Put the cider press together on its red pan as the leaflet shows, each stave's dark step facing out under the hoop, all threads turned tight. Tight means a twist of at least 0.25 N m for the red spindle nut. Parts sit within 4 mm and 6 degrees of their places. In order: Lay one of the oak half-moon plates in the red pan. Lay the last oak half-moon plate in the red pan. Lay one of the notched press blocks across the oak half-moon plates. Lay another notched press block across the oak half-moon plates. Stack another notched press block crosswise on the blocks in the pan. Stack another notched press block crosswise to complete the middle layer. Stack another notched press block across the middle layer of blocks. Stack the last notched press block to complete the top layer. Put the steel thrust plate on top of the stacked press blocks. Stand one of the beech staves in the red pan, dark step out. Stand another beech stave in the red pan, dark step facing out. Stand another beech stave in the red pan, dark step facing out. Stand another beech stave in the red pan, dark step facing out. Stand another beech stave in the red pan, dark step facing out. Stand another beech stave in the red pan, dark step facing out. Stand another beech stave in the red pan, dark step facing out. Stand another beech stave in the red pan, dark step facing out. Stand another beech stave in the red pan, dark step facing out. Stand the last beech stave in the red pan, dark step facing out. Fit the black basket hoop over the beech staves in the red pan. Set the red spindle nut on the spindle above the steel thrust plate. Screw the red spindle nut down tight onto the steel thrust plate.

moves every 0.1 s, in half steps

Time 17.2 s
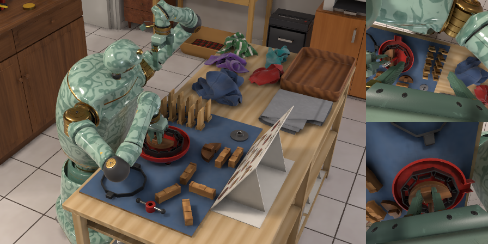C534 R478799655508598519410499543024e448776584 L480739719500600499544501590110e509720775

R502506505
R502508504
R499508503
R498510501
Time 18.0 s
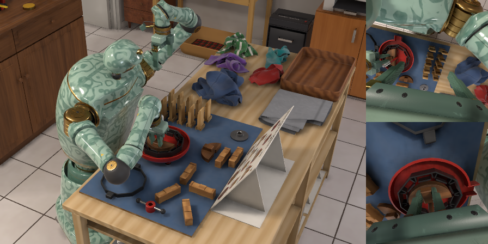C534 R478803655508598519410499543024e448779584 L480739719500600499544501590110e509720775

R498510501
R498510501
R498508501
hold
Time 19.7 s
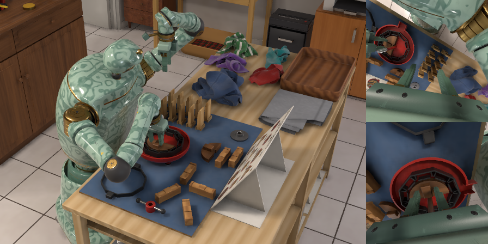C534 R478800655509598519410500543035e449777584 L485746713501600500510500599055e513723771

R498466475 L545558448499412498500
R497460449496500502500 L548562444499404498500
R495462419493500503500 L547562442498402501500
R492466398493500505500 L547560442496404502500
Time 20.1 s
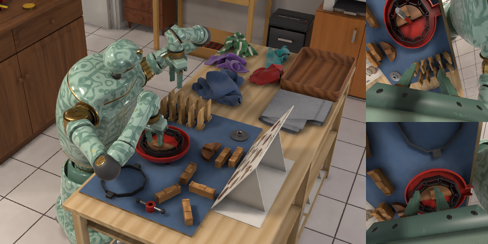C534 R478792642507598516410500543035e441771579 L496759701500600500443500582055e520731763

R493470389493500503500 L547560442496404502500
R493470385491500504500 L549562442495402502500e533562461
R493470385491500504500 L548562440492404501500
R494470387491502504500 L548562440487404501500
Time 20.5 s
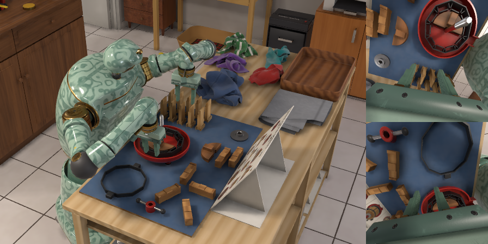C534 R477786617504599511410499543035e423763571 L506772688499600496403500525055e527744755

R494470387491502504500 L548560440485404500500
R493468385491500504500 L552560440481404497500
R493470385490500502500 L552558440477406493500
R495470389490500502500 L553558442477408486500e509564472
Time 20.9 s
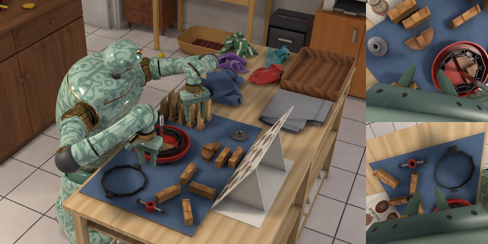C534 R475780592502600505410500543035e411756570 L518786675508598484411500455055e530757749

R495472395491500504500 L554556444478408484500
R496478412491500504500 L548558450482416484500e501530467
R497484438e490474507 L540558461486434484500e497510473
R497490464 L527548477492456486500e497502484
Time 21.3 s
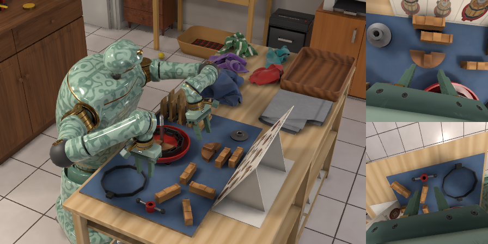C534 R475775576500600502410499543035e408750571 L527798665528595483448500415055e531765742

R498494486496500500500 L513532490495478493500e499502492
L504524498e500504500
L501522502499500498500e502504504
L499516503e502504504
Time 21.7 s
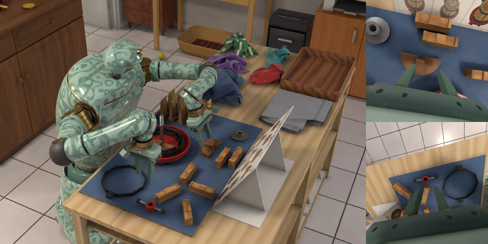C534 R475775575500600500410500543035e407749571 L528803664531594484453500412055e530765742

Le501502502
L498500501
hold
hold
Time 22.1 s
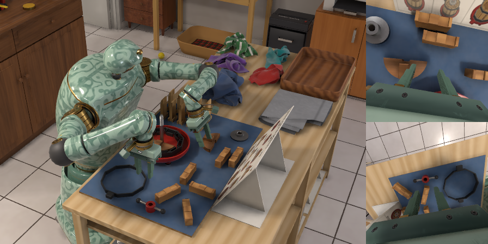C534 R474775575500600500410500543035e407749571 L528804664531594484453500412055e531766742

hold
L500488515500496500500
L501476532500492500500
L503470547500490500500
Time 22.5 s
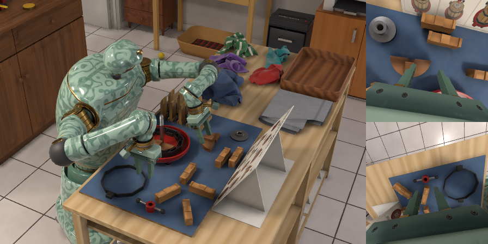C534 R475775575500600500410500543035e408749571 L529801669532594485456500410055e531764744

L503474551501488502500
L502492539
L500510520500496500500
L499522507
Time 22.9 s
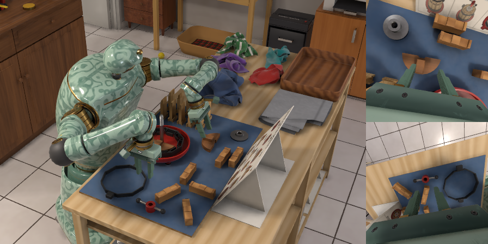C534 R475775575500600500410500543035e407749571 L529801675532594486461500408055e531763751

L499522503
L500514500
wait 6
L498498501
hold
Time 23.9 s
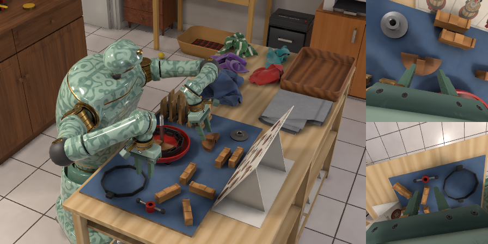C534 R475775575500600500410500543035e408749571 L529804675532594486461500408055e532765751

hold
L499500513500498500500
L500504524500496500500
L501512526500496500500
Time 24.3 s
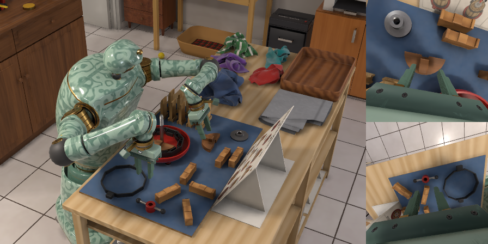C534 R475775575500600500410500543035e408749571 L529804678532594487462500407055e532765753

L500522520500496500500
L498528510
L497526503500500500460
L498516501500500500460
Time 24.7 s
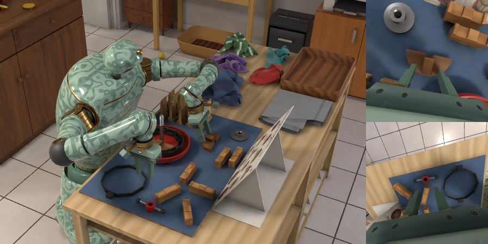C534 R475775575500600500410500543035e408749571 L529810680532594487463500407040e532769756

L500504500500500500460
L500498500500500500475
hold
L498492501
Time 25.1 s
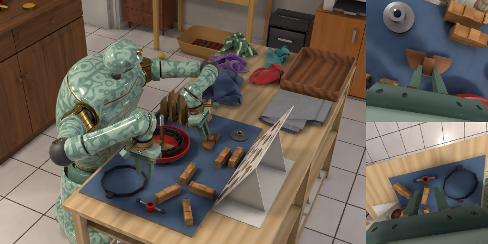C534 R475775575500600500410500543035e408749571 L529810680532594487464500407024e532769756

L498484501
L493468503500506500500
L485454506500518500500
L463442516500542500500
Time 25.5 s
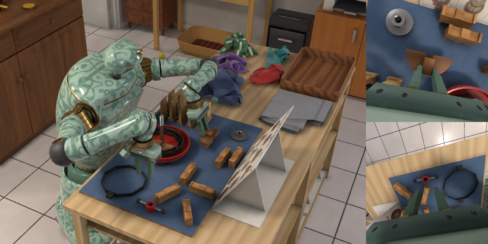C534 R475775575500600500410500543035e408749571 L527803681531594484454500411024e532766757

L442438523500562500500
L441452526500564500500
L451470522501556502500
L466484513501536502500
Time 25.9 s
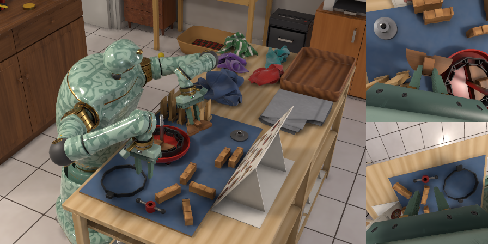C534 R475775575500600500410500543035e407749571 L516794686522594473421500438024e531762765

L477490508501522502500
L474488509500528500500
L462484512500542500500
L442478512500564500500
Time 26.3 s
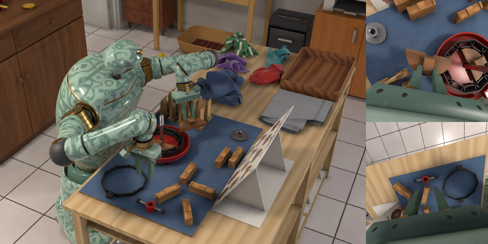C534 R475775575500600500410500543035e408749571 L509791688514594469408501461024e530761767

L427472508500580500500
L429472496500578500500
L440476483501566502500
L460484478501546502500
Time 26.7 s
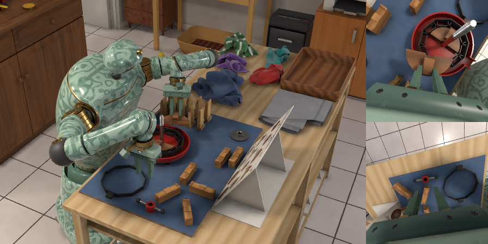C534 R475775575500600500410500543035e408749571 L495786686497594467401501513024e530760765

L474490481499528503500
L479494477498524501500
L475500467500528500500
L473516464500530500500
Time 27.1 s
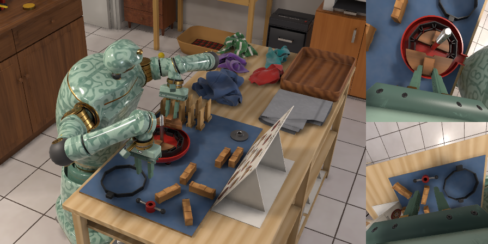C534 R475775575500600500410500543035e408749571 L490786681490594468405501533024e531759758

L473534468498530501500
L483536481498520501500
L493530494
L497524499
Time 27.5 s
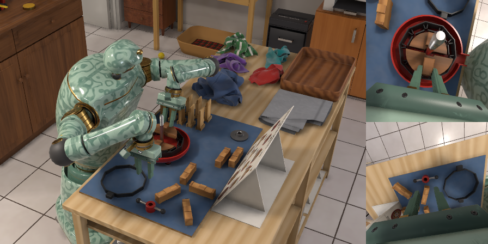C534 R475775575500600500410500543035e408749571 L487794677486594469410500544024e531763752

L498520501
L498510501
hold
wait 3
L500500500
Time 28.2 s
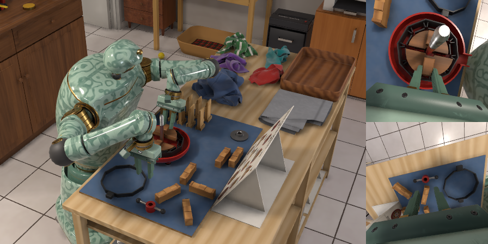C534 R475775575500600500410500543035e408749571 L487796677486594469410500543024e532765753

L498504496
L499506492e500510489
L498506490
L498506495
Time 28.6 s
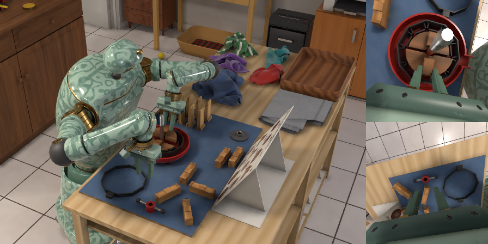C534 R475775575500600500410500543035e407749571 L487797675486594469410500543024e532767751

L500508500
L501510502
L498510501
L498510501
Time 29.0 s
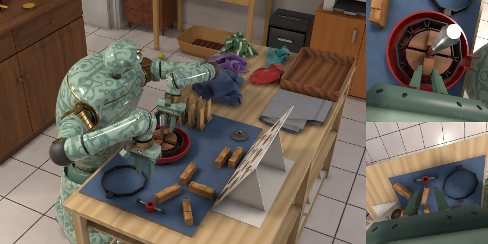C534 R475775575500600500410500543035e408749571 L487799675486594469410501543024e532768751

L498510501
L499510503
L498510501
L498510501
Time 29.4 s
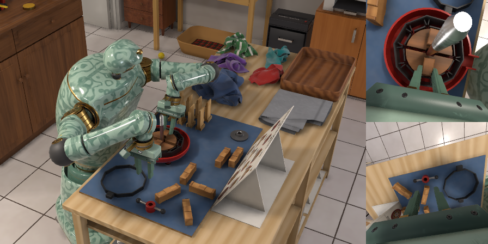C534 R475775575500600500410500543035e407749571 L487802675486594469410500543024e532770751

L498510501
hold
hold
hold
